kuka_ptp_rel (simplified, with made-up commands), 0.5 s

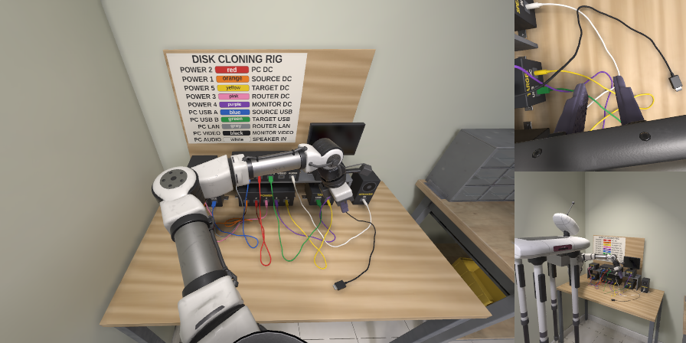R joints -44 95 85 111 -100 -67 7, 722 -188 205, 13 -42 -90, -96 -28 0, 32. Torso joints 667. Base. Camera 255 14 671, 78 13 -61, 16 -99 0

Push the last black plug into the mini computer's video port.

PTP_REL {A1 4.72, A2 -5.45, A3 -1.56, A4 -6.38, A5 -9.72, A6 -12.15, A7 39.97}
SET_torso({t1 -1.5})
